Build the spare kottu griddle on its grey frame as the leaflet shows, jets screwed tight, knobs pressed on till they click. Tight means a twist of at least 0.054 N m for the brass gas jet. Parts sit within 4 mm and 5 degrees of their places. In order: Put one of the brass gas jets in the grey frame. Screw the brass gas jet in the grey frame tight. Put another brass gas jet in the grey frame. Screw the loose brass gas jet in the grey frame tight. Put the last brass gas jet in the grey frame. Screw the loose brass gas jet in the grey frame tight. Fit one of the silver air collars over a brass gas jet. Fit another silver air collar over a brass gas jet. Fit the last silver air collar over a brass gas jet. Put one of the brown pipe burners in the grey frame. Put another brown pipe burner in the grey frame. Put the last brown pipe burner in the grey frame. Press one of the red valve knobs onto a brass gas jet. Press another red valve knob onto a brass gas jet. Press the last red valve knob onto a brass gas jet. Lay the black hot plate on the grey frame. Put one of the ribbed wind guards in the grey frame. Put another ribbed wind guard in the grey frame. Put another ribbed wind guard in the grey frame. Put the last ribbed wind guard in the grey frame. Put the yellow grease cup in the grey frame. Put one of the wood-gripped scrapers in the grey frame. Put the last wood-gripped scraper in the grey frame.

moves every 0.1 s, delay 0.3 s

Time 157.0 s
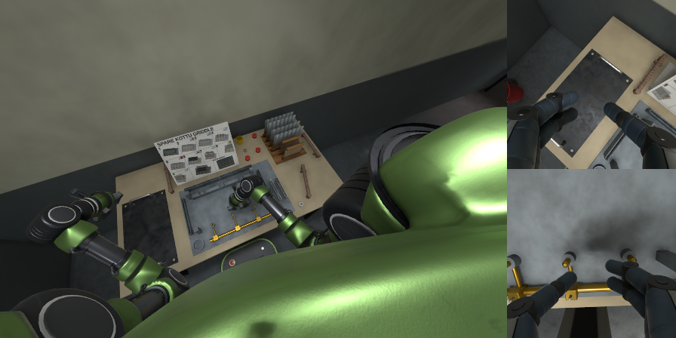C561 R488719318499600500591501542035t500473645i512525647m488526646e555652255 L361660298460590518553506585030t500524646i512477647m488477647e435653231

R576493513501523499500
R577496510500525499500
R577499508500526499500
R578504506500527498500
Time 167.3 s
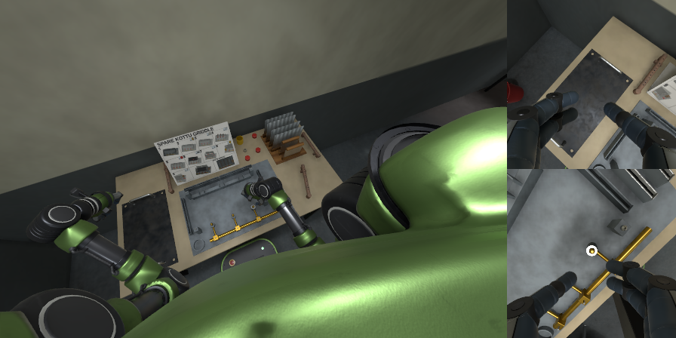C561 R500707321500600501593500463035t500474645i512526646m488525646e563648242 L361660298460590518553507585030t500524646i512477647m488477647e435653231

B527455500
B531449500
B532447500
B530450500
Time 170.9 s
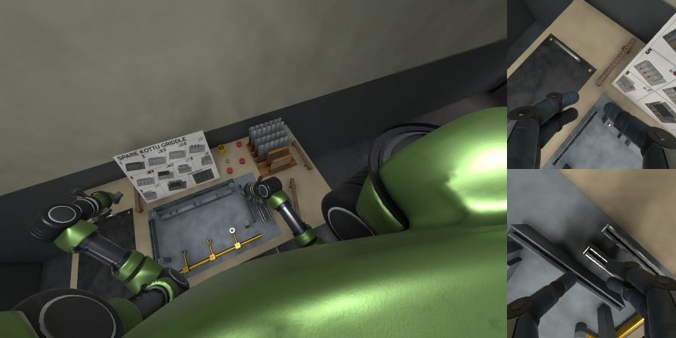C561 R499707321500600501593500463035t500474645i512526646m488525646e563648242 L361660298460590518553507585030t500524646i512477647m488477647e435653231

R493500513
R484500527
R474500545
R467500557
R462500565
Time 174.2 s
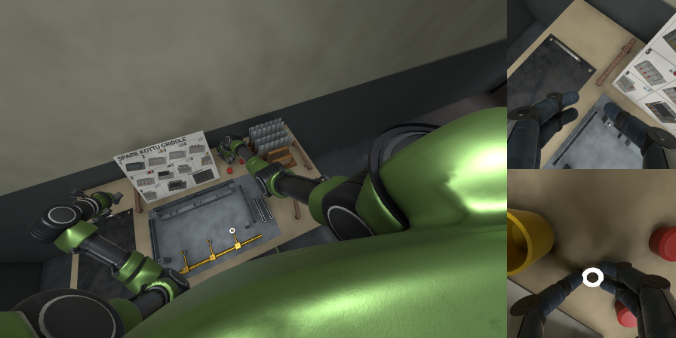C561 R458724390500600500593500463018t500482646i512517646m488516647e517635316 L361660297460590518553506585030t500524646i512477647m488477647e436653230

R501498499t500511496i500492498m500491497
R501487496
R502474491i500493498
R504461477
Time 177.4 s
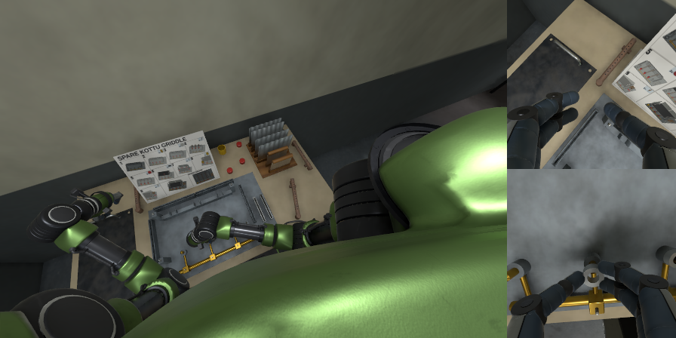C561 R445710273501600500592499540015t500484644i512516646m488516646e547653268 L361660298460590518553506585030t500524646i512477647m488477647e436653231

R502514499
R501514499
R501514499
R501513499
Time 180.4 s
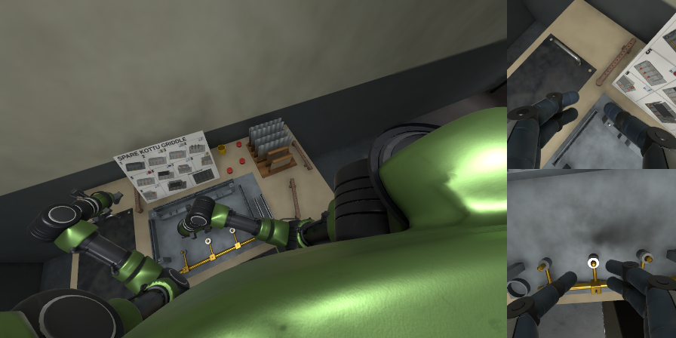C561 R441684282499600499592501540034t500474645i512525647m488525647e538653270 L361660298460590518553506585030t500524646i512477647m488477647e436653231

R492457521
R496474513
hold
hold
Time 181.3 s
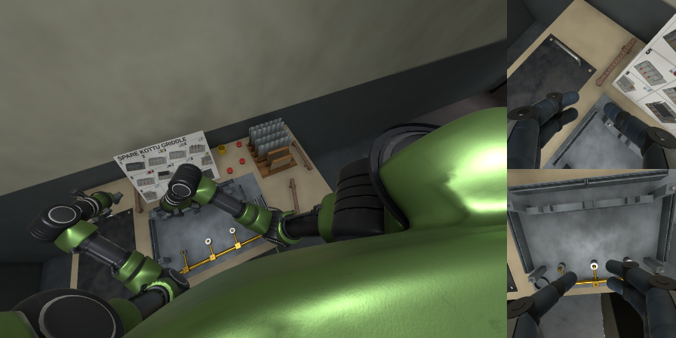C561 R437662293500600499592501540034t500474645i512525647m488525647e523650276 L361660297460590518553506585030t500524646i512477647m488477647e436653231

B500455501
B500445501
B500441500
B500444500
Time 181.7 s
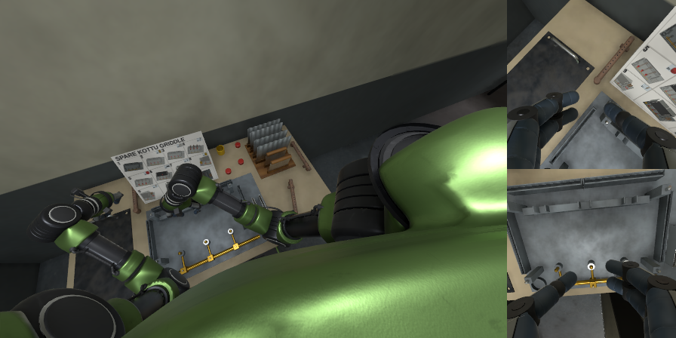C561 R438662294500600500592500540034t500474645i512525647m488525647e529650278 L363661298461590518553506585030t500524646i512477647m488477647e442653233

B500453501
B500466501
B500483500
hold
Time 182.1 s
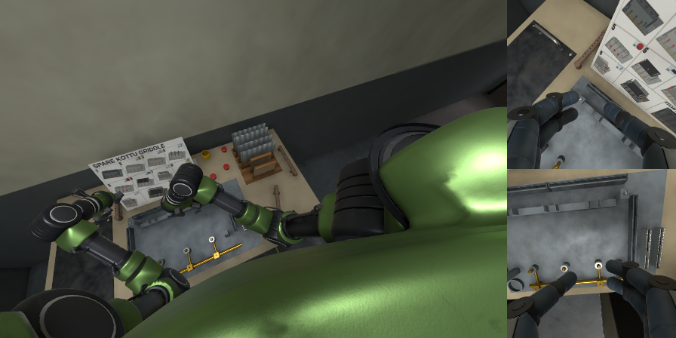C561 R436661293499600499592501540034t500474645i512525647m488525647e522650276 L361659297459590518553507585030t500524646i512477647m488477647e435653230

hold
hold
hold
hold
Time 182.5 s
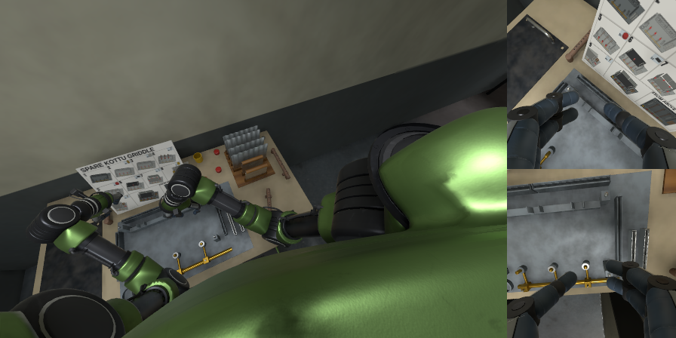C561 R436662293500600499592501540034t500474645i512525647m488525647e521650276 L360660297460590518552507585030t500524646i512477647m488477647e434653230

hold
R502501500 L502501500
R500507499e499507500 L499507499e499507500
R499514498e499515500 L499515498e499515501
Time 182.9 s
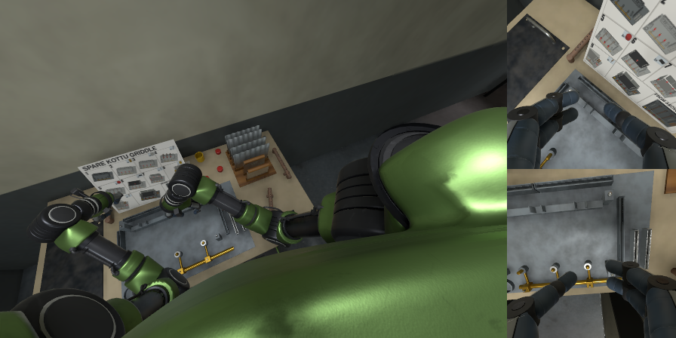C561 R437662294500600499592501540034t500474645i512525647m488525647e523650276 L362660298460590518553506585030t500524646i512477647m488477647e436653231

R500523499e500523500 L500522499e500523500
R501528499e501526500 L502528499e501526499
R502531500e502527499 L502530500e502527499
R502529500e502527500 L502529500e502527499
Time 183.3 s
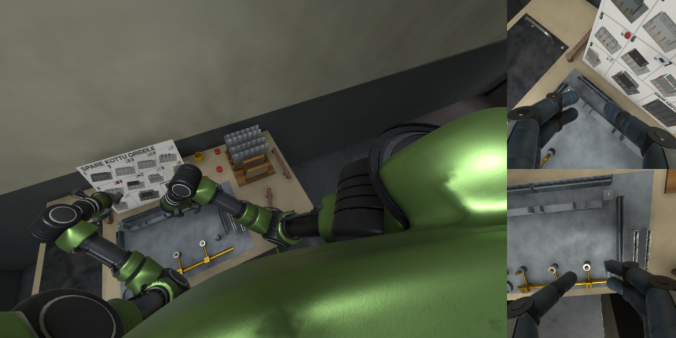C561 R437662293500600499592500540034t500474645i512525647m488525647e523651276 L361660298460590518553506585030t500524646i512477647m488477647e436654231

R502527499e501526500 L502527499e500526500
R501526499e500526500 L501526499e500526500
R501526499e500526500 L501526499e500526500
R501526500e500526500 L501525499e500526500
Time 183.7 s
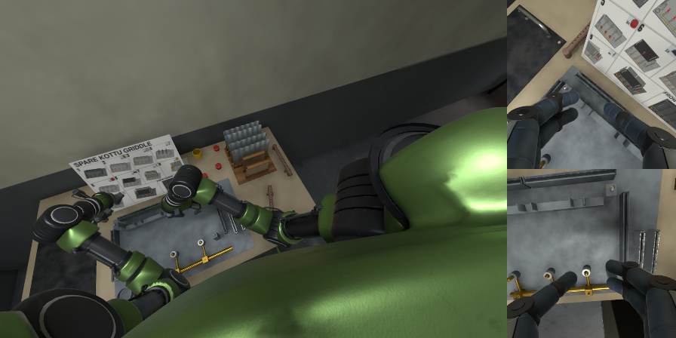C561 R436663293500600499592500540034t500474645i512525647m488525647e524651276 L361662298460590518553506585030t500524646i512477647m488477647e436654230

R501525500e500526500 L502524500e499526500
R502524500e499526500 L502523500e499526501
R502524499e499526500 L502524500e499526501
R501525499e499526500 L501525499e499526501
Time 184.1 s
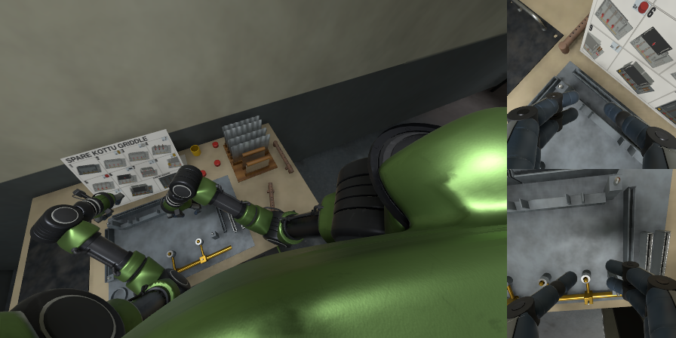C561 R436664293500600499592500540034t500474645i512525647m488525647e524651276 L361662297460590518553506585030t500524646i512477647m488477647e437654230

R501526499e500526500 L501526499e500526500
R501524499e499526501 L501523499e499526501
R501518500e497525501 L501518500e497526502
R501510500e496517501 L501510500e496518503
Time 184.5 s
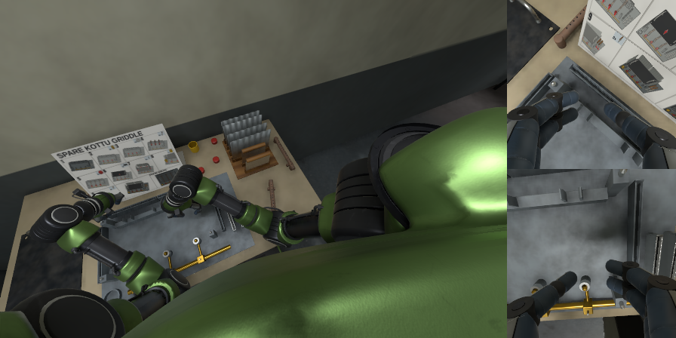C561 R436663293500600499592500540034t500474645i512525647m488525647e524651276 L361662298460590518553506585030t500524646i512477647m488477647e436654230

R501504500
hold
hold
hold
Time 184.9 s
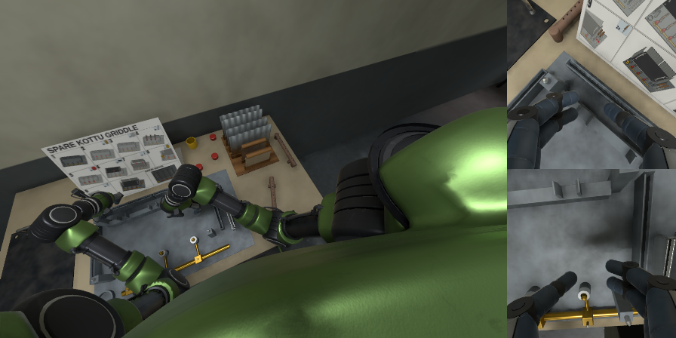C561 R436661293500600499592501540034t500474645i512525647m488525647e523650276 L361660298460590518553506585030t500524646i512477647m488477647e436653231

hold
R508490509500502500500 L501488499502499501500
R515479520500505500500 L501474499503499501500
R526470536500508500500 L501456499506498502500
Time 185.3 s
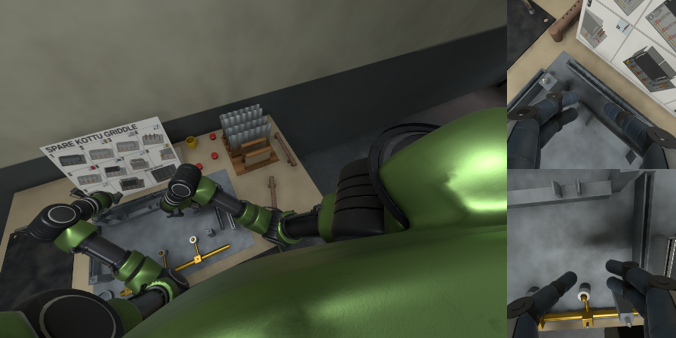C561 R436661293500600499592501540034t500474645i512525647m488525647e523650276 L361660298460590518553506585030t500524646i512477647m488477647e436653231

R535468548500510500500 L501445499508497503500
R541469557500512500500 L501439498510497504500
R544472561500514500500 L501438498510497504500
R544474563501514499500 L501447498508497503500
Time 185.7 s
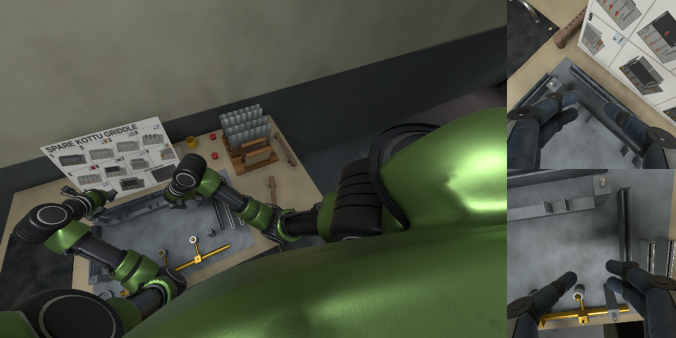C561 R443653304499600499595501533034t500474645i512525647m488525647e523650280 L361648298458588522551502586030t500524646i512477647m488477647e432652233

R544476564501515499500 L501459499506498502500
R545478564501515500500 L501476499
R546480564501517501500 L501488499
R546482564501517502500
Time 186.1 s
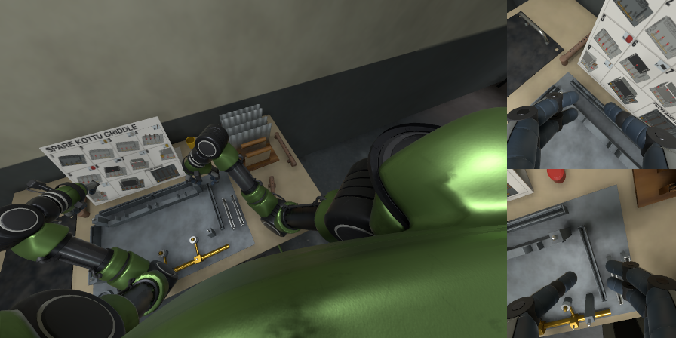C561 R457644325499600499599501517034t500474645i512525647m488525647e523648288 L361629297454583530548495588030t500524646i512477647m488477647e425650237

R546482565502518502500
R546484565502517502500
R546485565502517501500
R546487565501517499500
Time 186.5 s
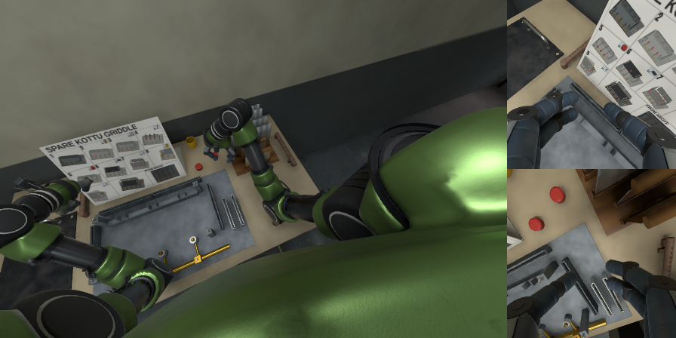C561 R473638347497600500600503497034t500474645i512525647m488525647e526646298 L361626297453583531548494588030t500524646i512477647m488477647e423650238

R546488565500516498500
R546489566499515497500
R545491566498515497500
R545492566499515498500
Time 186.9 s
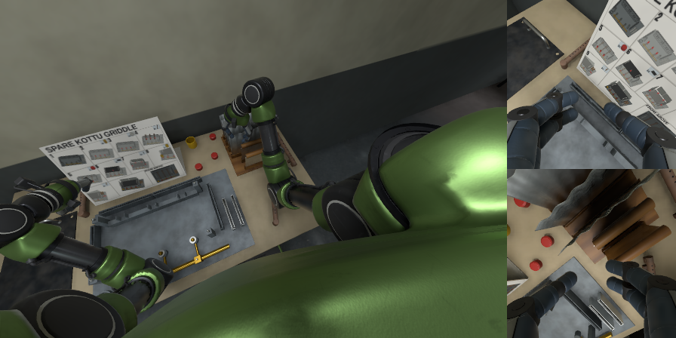C561 R488633369497600501597503477034t500474645i512525647m488525647e529641310 L361626297453583531548495588030t500524646i512477647m488477647e423650237

R546494566500515498500
R546496566501515499500
R546499566501514499500
R546502565501513500500
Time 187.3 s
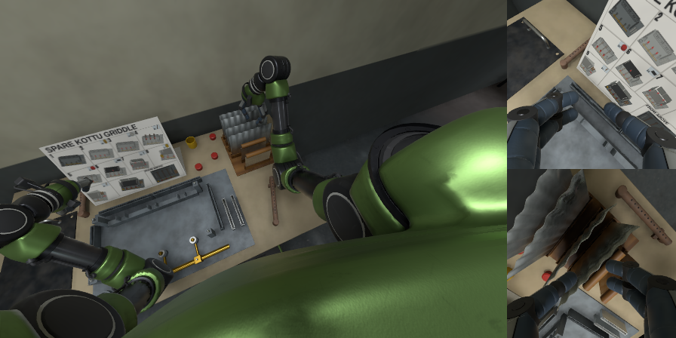C561 R505630395500600499591500458034t500474645i512525647m488525647e534634324 L361626297453583531548495588030t500524646i512477647m488477647e423650237

R544506562501512500500
R536511552501511500500
R526514538502508499500
R515511521502505499500
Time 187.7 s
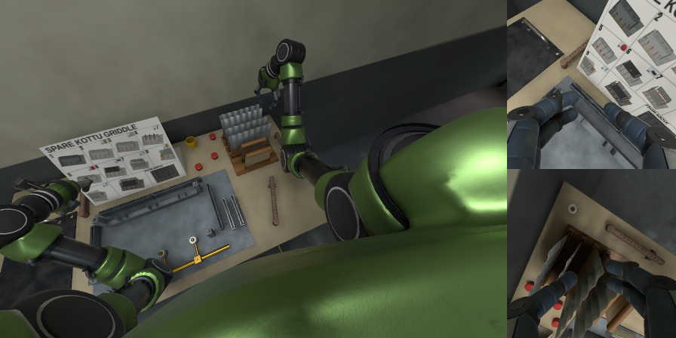C561 R519631415499600499584500446034t500474645i512525647m488525647e540624335 L361626297453583531548495588030t500524646i512477647m488477647e423650237

R506506508
hold
hold
R499500499
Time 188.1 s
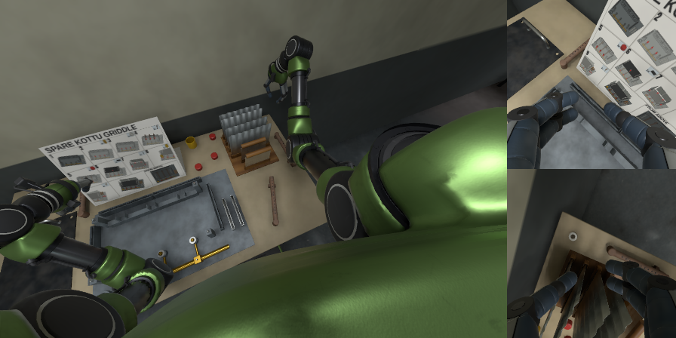C561 R525635425500600500580500440034t500474645i512525647m488525647e543621338 L361626297453583530548495588030t500524646i512477647m488477647e423650237

hold
hold
R499499499
R498499498 L499499499
hold
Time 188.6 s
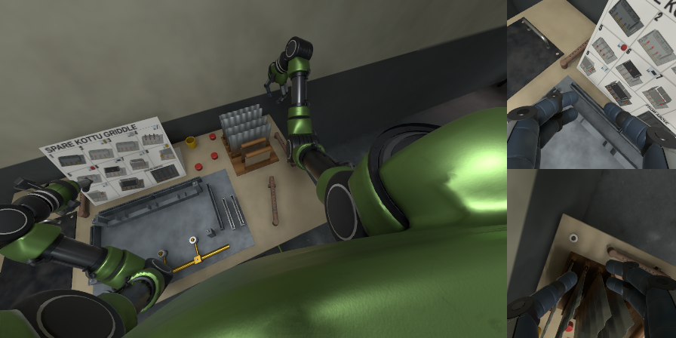C561 R525635425500600500580500440034t500474645i512525647m488525647e543621338 L361626297453583530548495588030t500524646i512477647m488477647e423650237

hold
hold
R497514505500505500500
R494530510500511500500
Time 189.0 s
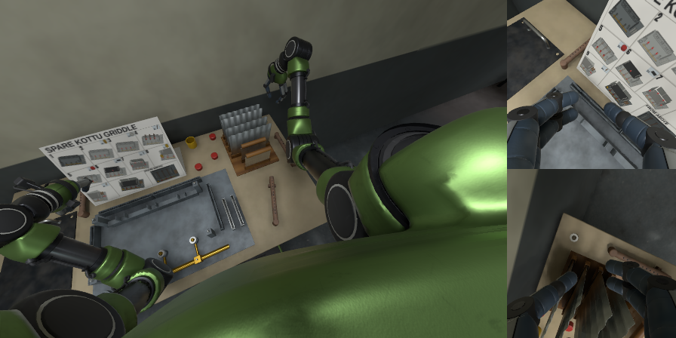C561 R525635425500600500580500440034t500474645i512525647m488525647e543621338 L361626297453583530548495588030t500524646i512477647m488477647e423650237

R489551517500519500500
R487563521500525500500 L500500499
R486570523500529500500
R487571522501529500500
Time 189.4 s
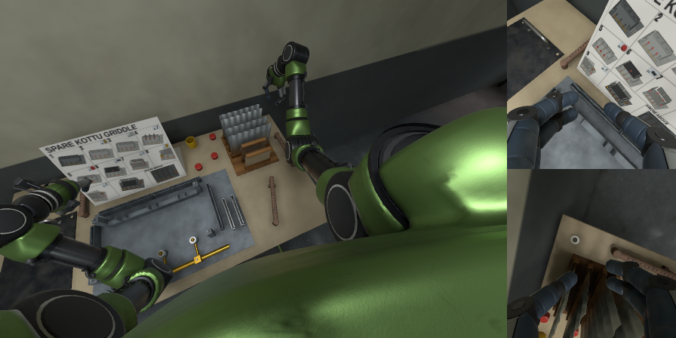C561 R523643428500600500573500432034t500474645i512525647m488525647e542622337 L361626297453583530548495588030t500524646i512477647m488477647e422650237

R490563517501525500500
R493550512502518500500
R496530506502511500500
R499514502
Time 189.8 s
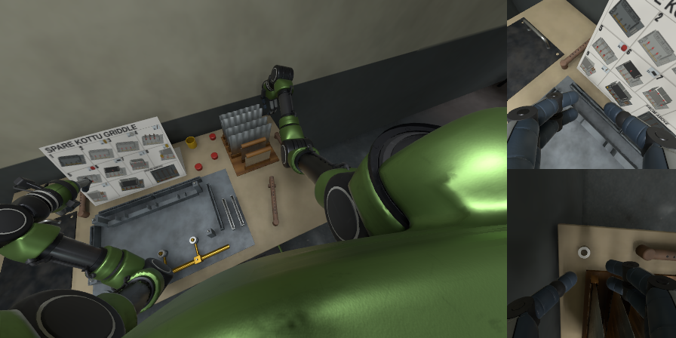C561 R519667435500600498548499412034t500474645i512525647m488525647e538624335 L361626297453583530548495588030t500524646i512477647m488477647e423650237

hold
hold
R500499499
hold
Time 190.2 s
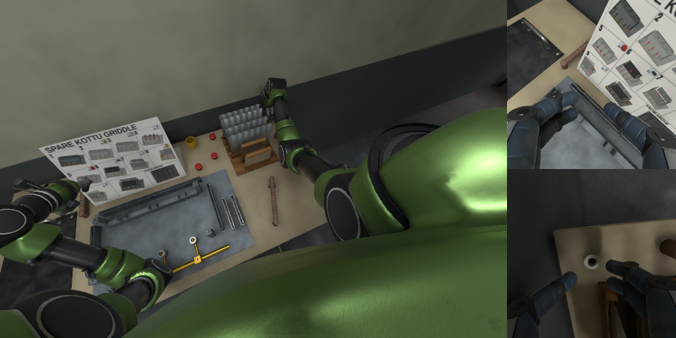C561 R518675437500600500539500408034t500474645i512525647m488525647e537624335 L361626297453583530548495588030t500524646i512477647m488477647e423650237

hold
hold
R501498499
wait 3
R500510499
R500522499t500504500i500496500m500496500
R500531499i500495500m500495500
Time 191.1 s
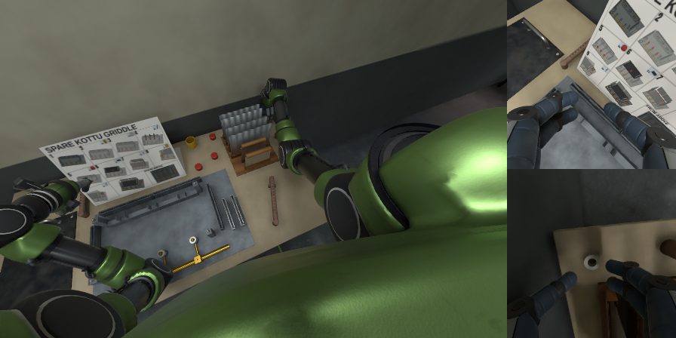C561 R518675437500600500539500408034t500474645i512525647m488525647e537624335 L361626297453583530548495588030t500524646i512477647m488477647e423650237

R500530500500499500500t500504500
R501521499t500504500i500495500m500495500
Rt500504500i500495500m500495500
Rt500504500i500495500m500495500
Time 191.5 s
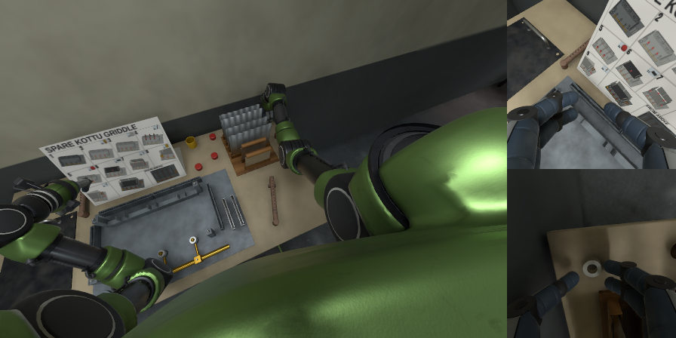C561 R517684437500600500539500408027t500477645i512521647m488521647e537624335 L361626297453583530548495588030t500524646i512477647m488477647e423650237

Rt500504500i500495500m500495500
Rt500502500i500495500m500495500
R500500499i500499500m500499500
Rt500505498i500496498m500497498
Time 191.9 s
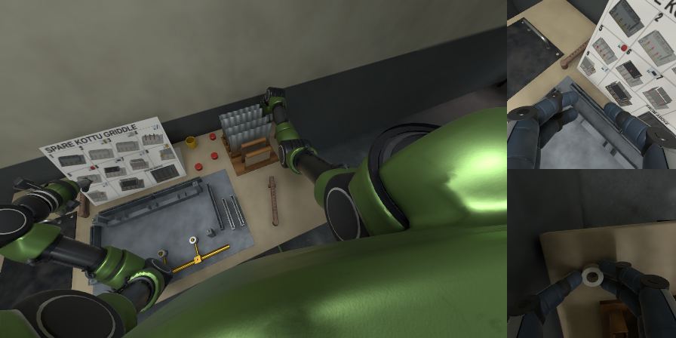C561 R518686437500600500540500408019t500481645i512517647m488517647e537624335 L361626297453583531548495588030t500524646i512477647m488477647e423650237

Rt500510496i500494497m500494497
Rt500511496i500492497m500492497
R500497499
R501485498
R501468497
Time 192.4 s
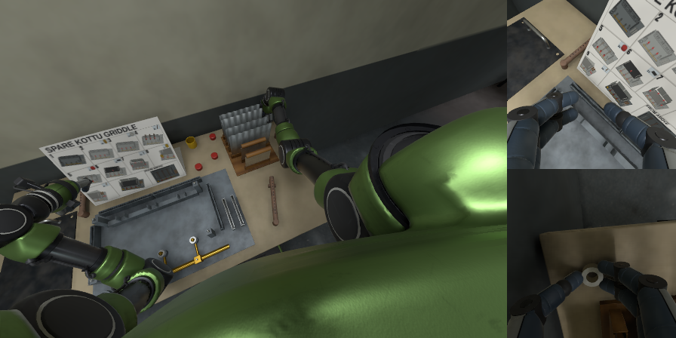C561 R518686437500600500540500408016t500483645i512516646m488515646e537624335 L361626297453583530548495588030t500524646i512477647m488477647e423650237

R503448492i500492497
R506433487
R508424481
R510421478
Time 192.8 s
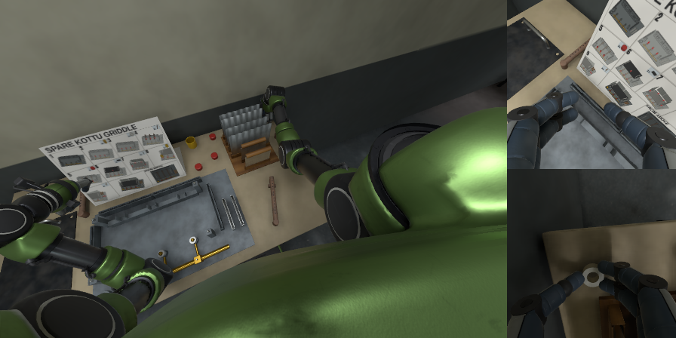C561 R518681437500600500540500408015t500483645i512516646m488515646e537625334 L361626297453583530548495588030t500524646i512477647m488477647e423650237

R510421476
R511421475
R510421475
R510423475
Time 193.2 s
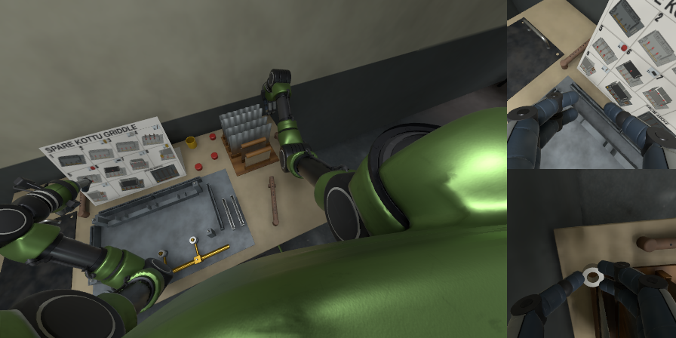C561 R520656431500600501540501408015t500483645i512516646m488515646e538627333 L361626297453583530548495588030t500524646i512477647m488477647e423650237

R509433478
R508447482
R505467488
hold
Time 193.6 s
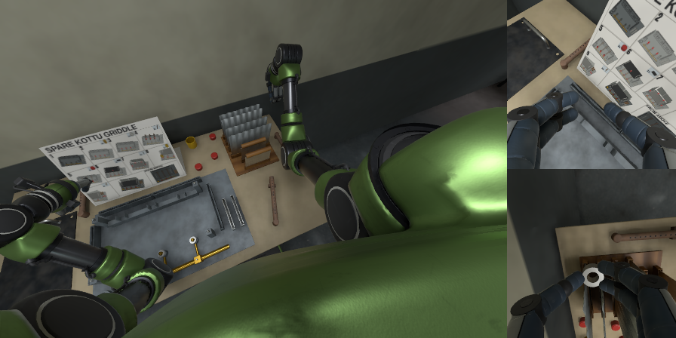C561 R524630423500600501540501408015t500483645i512516646m488515646e539623336 L361626297453583530548495588030t500524646i512477647m488477647e423650237

hold
hold
hold
B500503500
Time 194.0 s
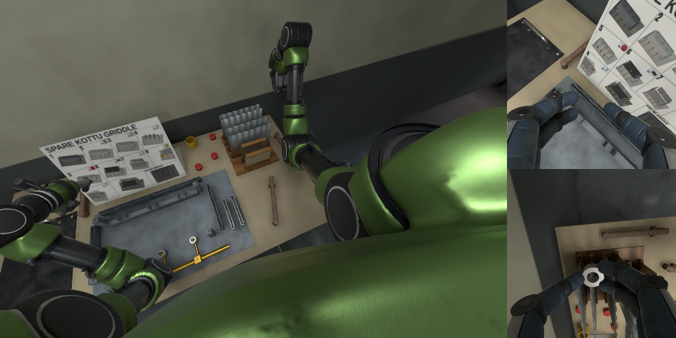C561 R525619419500600500540500408015t500483645i512516646m488515646e539620339 L361626297453583530548495588030t500524646i512477647m488477647e423650237

B499510500
B497521500
B495532500
B494543500
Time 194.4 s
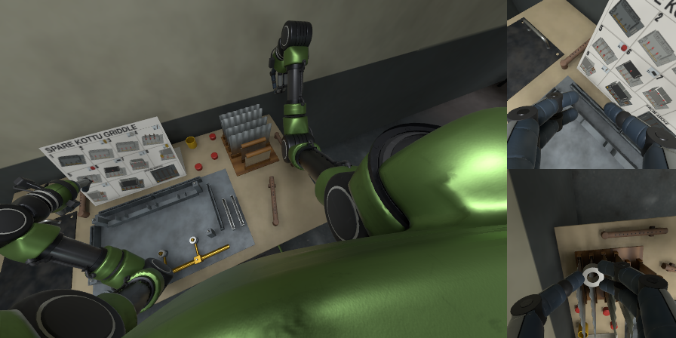C561 R525619419500600500540500408015t500483645i512516646m488515646e538620338 L360626297453583530548495588030t500524646i512477647m488477647e421650236

B493552500
R498498498 B492559500
B492564500
B491568500
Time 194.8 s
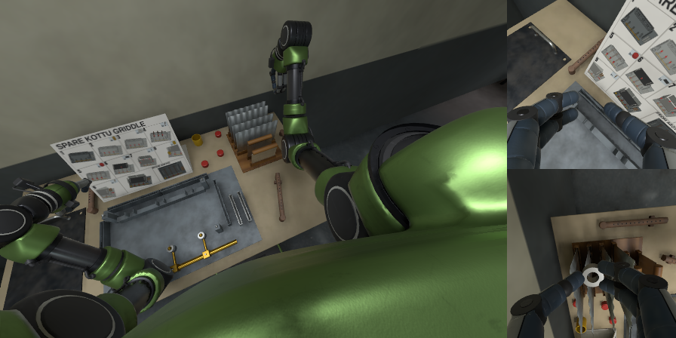C561 R524619419500600500540500408015t500483645i512516646m488515646e535620337 L360626296453583530548495588030t500524646i512477647m488477647e419650235

B491570500
B491570500
B491568500
B491565500
